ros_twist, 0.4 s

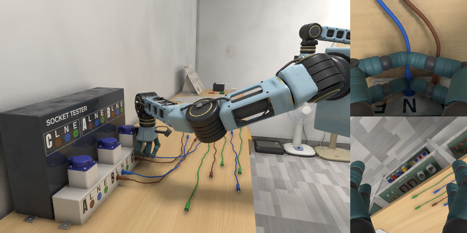R 343 -252 269, 0 0 -100, 0 100 0, 112, tips 19 -66 131, 19 66 131, -19 66 131, -19 -66 131. L 547 418 15, 0 0 -100, -60 80 0, 0, tips 19 5 108, 19 -7 109, -19 -9 107, -19 9 107. Base. Camera -222 857 416, 78 -57 -26, -59 -81 0

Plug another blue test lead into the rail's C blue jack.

right_twist: {linear: {x: 0.004, y: 0.005, z: 0.000}, angular: {x: 0.00, y: 0.00, z: 0.00}}
right_gripper: {position: 0.112}
right_thumb: {thumb_x: 0.000, thumb_y: 0.000, thumb_z: 0.000}
right_index: {index_x: 0.000, index_y: 0.000, index_z: 0.000}
right_middle: {middle_x: 0.000, middle_y: 0.000, middle_z: 0.000}
right_ring: {ring_x: 0.000, ring_y: 0.000, ring_z: 0.000}
left_twist: {linear: {x: -0.007, y: -0.006, z: -0.002}, angular: {x: 0.00, y: 0.00, z: 0.00}}
left_gripper: {position: 0.000}
left_thumb: {thumb_x: 0.000, thumb_y: 0.000, thumb_z: 0.000}
left_index: {index_x: 0.000, index_y: 0.000, index_z: 0.000}
left_middle: {middle_x: 0.000, middle_y: 0.000, middle_z: 0.000}
left_ring: {ring_x: 0.000, ring_y: 0.000, ring_z: 0.001}
cmd_vel: {linear: {x: 0.002, y: 0.001}, angular: {z: -0.001}}
